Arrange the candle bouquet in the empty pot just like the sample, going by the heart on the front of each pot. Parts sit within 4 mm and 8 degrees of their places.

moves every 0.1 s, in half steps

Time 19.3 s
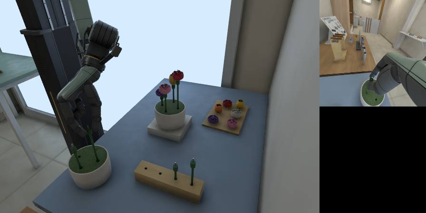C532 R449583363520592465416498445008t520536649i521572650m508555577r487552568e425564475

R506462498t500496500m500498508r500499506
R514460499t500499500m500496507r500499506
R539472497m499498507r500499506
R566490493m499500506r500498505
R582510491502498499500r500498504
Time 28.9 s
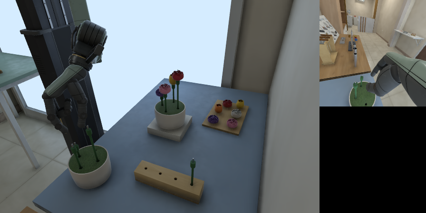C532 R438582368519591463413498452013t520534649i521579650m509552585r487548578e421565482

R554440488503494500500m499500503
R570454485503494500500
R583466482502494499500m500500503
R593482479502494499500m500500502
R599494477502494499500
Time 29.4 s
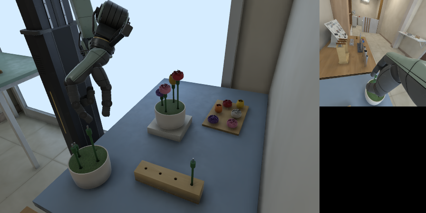C532 R460572363520592465415499447012t520534649i521578650m508552589r487548580e431562469

R602506477500492500500
R602514480500492500500
R599520480502494499500
R599524480502494499500
R598530478502492499500
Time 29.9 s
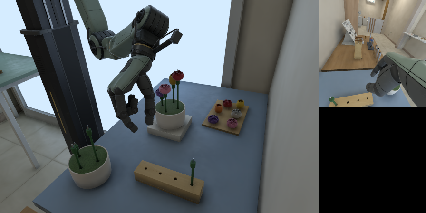C532 R489577357522592468419499442012t520534649i521578650m508552589r487548580e445555460

R596534480
R592534481500494497500
R584532484
R564526487
R541518490
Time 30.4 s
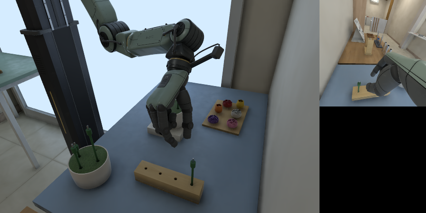C532 R511586353523592469421500439012t520534649i521578650m508552589r487548580e458546453

R518508496
hold
hold
hold
R508506488
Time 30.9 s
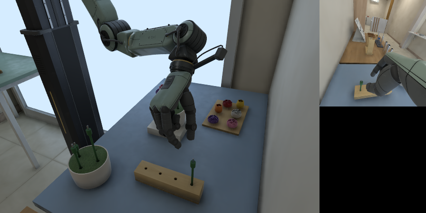C532 R512586352524592469421500439012t520534649i521578650m508552589r487548580e460545452

R517514476
R522526470
R523538471500498500500
R515542480
R505542493500500500500
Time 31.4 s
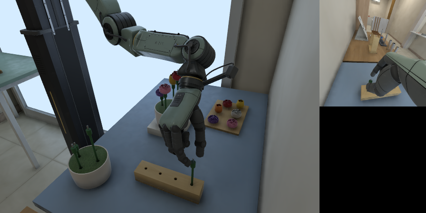C532 R518596345524592469421500438012t520534649i521578650m508552589r487548580e465537446

R500534500
R500524500
R500512500
hold
hold
hold
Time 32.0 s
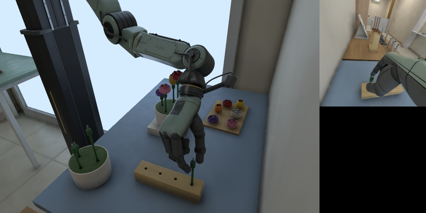C532 R518600345524592469421500439012t520534649i521578650m508552589r487548580e466536445

Rt500504500i500498500
Rt500505500i500496500
Rt500505500
Rt500505500i500496500
Rt499504500i500496500
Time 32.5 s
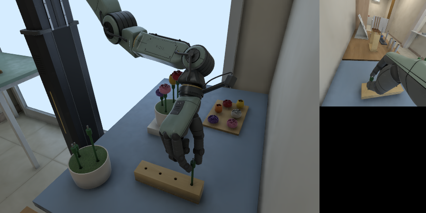C532 R518600345524592469421500439004t520540649i521574650m508552589r487548580e466536445

Rt499504500i500496500
Rt500505500i501496500
Rt500502499i500499499
Rt501506498i501494498m500500498r500500498
Rt501510496i501489496m500500496r500500496
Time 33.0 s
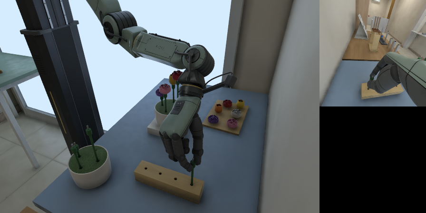C532 R518600345524592469421500439000t519543648i521571650m508552588r487548579e466536445

R500490500t502512496i502488496
R500474500m500500496r500500496
R500460500m500500496r500500497
R500450500m500500496r500500497
R488452504m500500496r500501497
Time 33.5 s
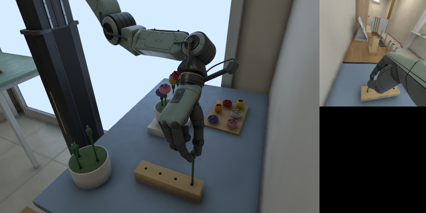C532 R517590345524592469421500439000t520544648i522571650m508553582r487548573e465537446

R469462512
R448474521m500500496r500501497
R430480528500502500500
R418482532500504500500m500501497r500501497
R411484535
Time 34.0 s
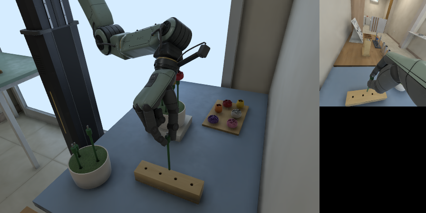C532 R500583353524592469420500440000t520544648i522571650m508553577r487550569e454549454

R402486537500504503500
R399488540500504503500m500501499r500502499
R399490540500504500500
R399492540500506500500
R396494539
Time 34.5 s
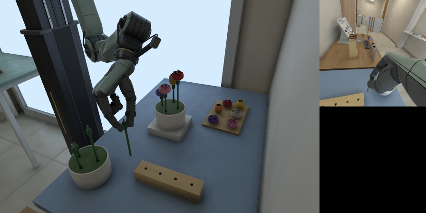C532 R472580364523592468418500443000t520544648i522571650m508554576r487552567e436560467

R397494538501504502500
R399494540501504502500
R402498540500504503500
R412500534498504501500
R433502525
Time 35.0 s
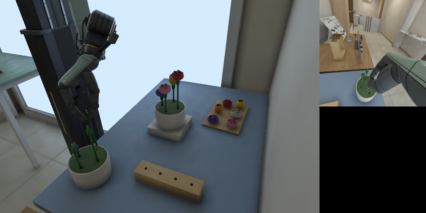C532 R445579374522592467417500445000t520544648i522571650m508555576r487552567e422565481

R457504516
R481504508
hold
hold
R513510497500500503500
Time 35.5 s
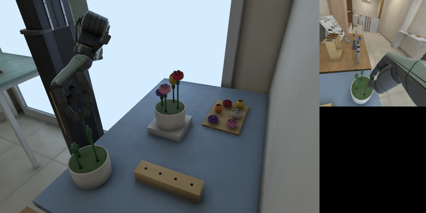C532 R442580375521592467416499445000t520544648i522571650m508555576r487552567e420566485

R522520495501500504500
R518524496500500503500
R508524497
R502524499
R498524501
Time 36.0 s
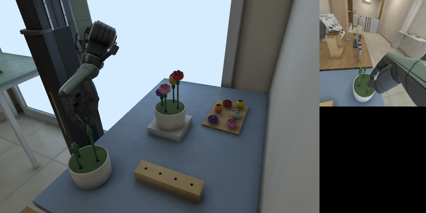C532 R445587375520592466416498445000t520544648i522571650m508555576r487552567e420566485

R498530501
R500538500
R500534500
R501524502
R501514502
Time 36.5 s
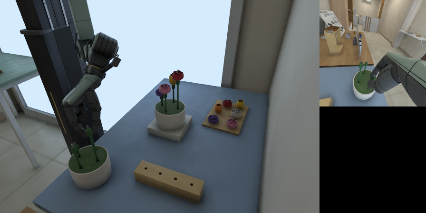C532 R445595375520592466416498445000t520544648i522571650m508555576r487552567e419566488

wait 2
Rt501508498i501492498
R499502498t500503499i500497499
Rt500499500i500501500
R500500500
Rt500499500i500501500
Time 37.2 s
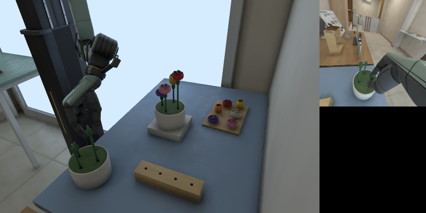C532 R445595375520592466416498445003t520542648i521572650m508555576r487552567e419566488

R500498500t500499500i500501500
R500484500t500497500i499503500
R503468500t500492500i499507500m500498503r500498503
R512450503501498502500t500489500i498510500m500499504r500497507
R528438506501496502500t500487500i499512500m500499509r500497508
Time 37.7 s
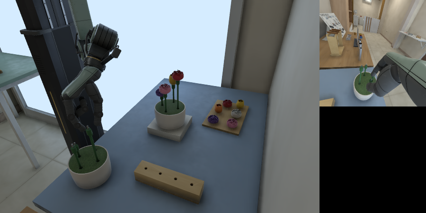C532 R447586375520592467417497444016t519533648i520581650m508553579r487549572e420566486

R554436510501492502500t500487500i499512500m500501506r500498507
R576442516504486502500t500489500i499510500m500500504r500500505
R591452517504484502500i500505500m500500503r500500504
R599462518504482502500m500499505
R603472517505478503500
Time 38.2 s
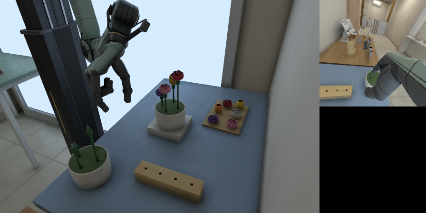C532 R470573380522594472426497433033t519520648i520592650m508553588r487548579e429564478

R605480519505476503500
R606488521507476502500
R606496523507474502500
R604502525504472502500
R604508525504474502500
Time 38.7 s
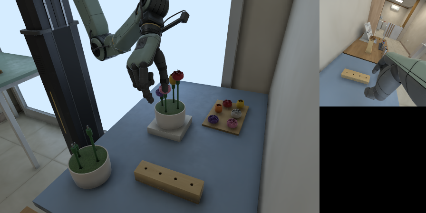C532 R500571387523596482444498417034t519520648i520592650m508552589r487548580e441560473

R602514529504474502500
R602520531502472503500
R599528534501472502500
R594536538503474500500
R588542543503474500500
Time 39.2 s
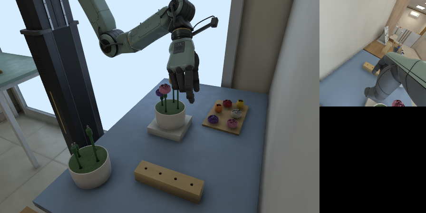C532 R527579397523597491467499406034t519520648i520592650m508552589r487548580e451557474

R582550545502474499500
R573556550500476500500
R561562554500480500500
R545568559502482499500
R527572563502482499500
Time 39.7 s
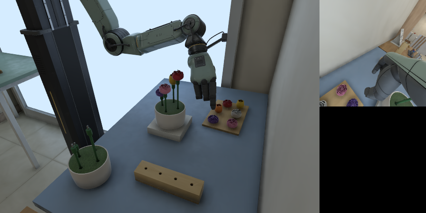C532 R544596412523597497487500401034t519520648i520592650m508552589r487548580e454557479

R507574563502484499500
R490570559502488499500
R484554544
R484536528499498498500
R490518513500498500500
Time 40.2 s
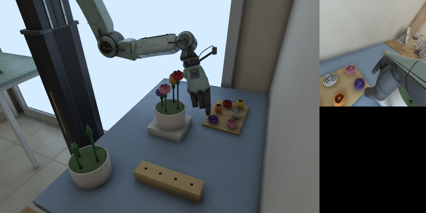C532 R542611425524597498494500400034t519520648i520592650m508552589r487548580e446561485

hold
hold
hold
R513506500
R527512502
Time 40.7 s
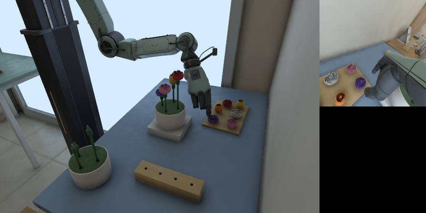C532 R544611425524597499495500400034t519520648i520592650m508552589r487548580e446561485

R538526503
R540540502
R527544502
R508540501
R498532501
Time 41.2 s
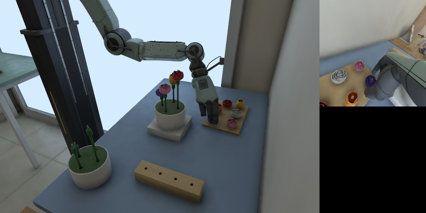C532 R551622425523597499495500400034t519520648i520592650m508552589r487548580e454558484

R498522501
R500512500
hold
hold
hold
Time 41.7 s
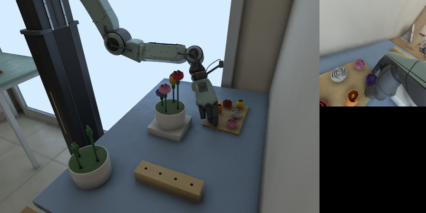C532 R551624425524597499495500400034t519520648i520592650m508552589r487548580e454558484

Rt500502500i500499500
Rt500506500i500495500
hold
Ri500496500
Rt500503500i500496500
Rt500503500i500496500
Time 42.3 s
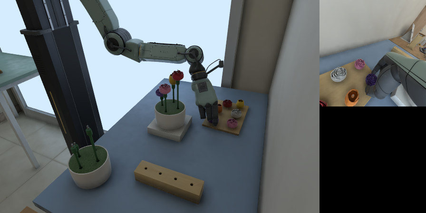C532 R551624425524597499495500400025t519526648i520587650m508552589r487548580e454558484

Rt500503500i500496500
Rt500504500i500499500
Rt500503499i500496499
Rt501507498i501492498m500500497r500500497
R500498500t501511498i502487498m500500496r500500496
R500484500
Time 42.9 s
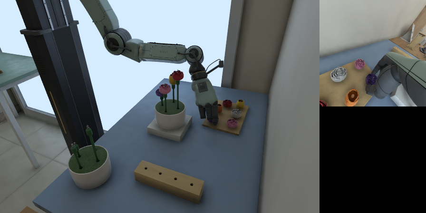C532 R551624425524597499495500400021t520528648i520583649m508553587r487548577e454558484

R500466497t501511498i501489498m500500496r500500497
R502444486500502500500t501512498i501488498m500500496r500500497
R502428473m500500496r500500497
R494420464500504500500m500500496r500501497
R484418461500504500500i501488497m500500496r500501497
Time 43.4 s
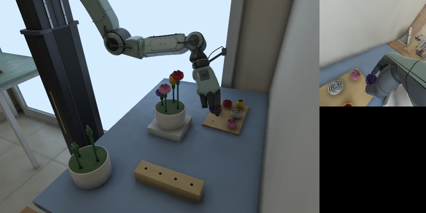C532 R550608420524597498493500400020t520529648i520583650m508553581r487549572e454557482

R474418457500504500500
R462420456500506500500m500501497r500501497
R453424453500508500500
R445430454501508502500
R437436456501506502500m500501499r500502498
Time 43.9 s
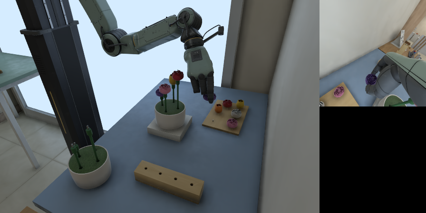C532 R539586407524597497487501401021t520528648i520582650m508554577r487550569e452557477

R430442454498508501500
R425448455498508501500
R421452455500508500500
R415460458501508502500
R414466459500510503500
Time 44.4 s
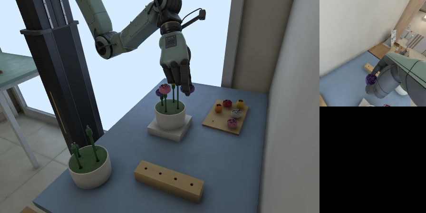C532 R517572395524597496480501402021t520528648i520582650m508554576r487552567e446559473

R412470460498510501500
R409476463500508500500
R406482462501508502500
R405488464500510503500
R404494466498510501500
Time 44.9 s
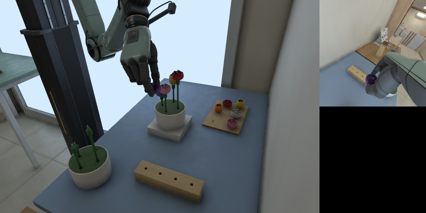C532 R491565384523597494472501404021t520528649i520582650m508554576r487552567e437561471

R404500469498510501500
R404504472500508500500
R402512473501508502500
R400518474500508503500
R403524478498508501500
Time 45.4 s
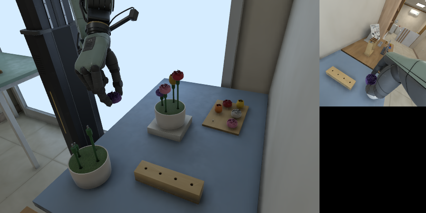C532 R464568376522597492464501407021t520528649i520582650m508554576r487552567e426563473

R407530482498508501500
R408538487498508501500
R410546487500508500500
R413552490501506502500
R419556495500504503500
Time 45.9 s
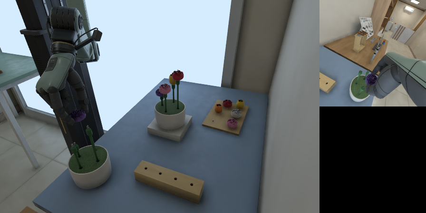C532 R438579372522597491458501409021t520528648i520582650m508554576r487552567e418565480

R432554498498504501500
R450544501
R468530502498502501500
R486516501
hold
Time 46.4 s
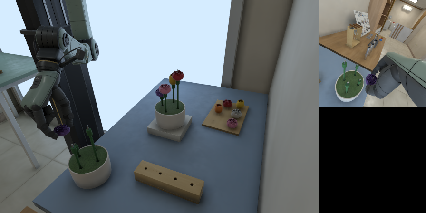C532 R426590372522597490457501410021t520528648i520582650m508554576r487552567e415566486

hold
R500498500
hold
hold
R517504492
R535508483
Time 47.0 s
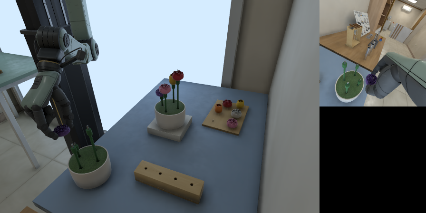C532 R427590371521597490456500410021t520528649i520582650m508554576r487552567e415566486

R541514480
R536522484
R521526491
R506524498
R500522500
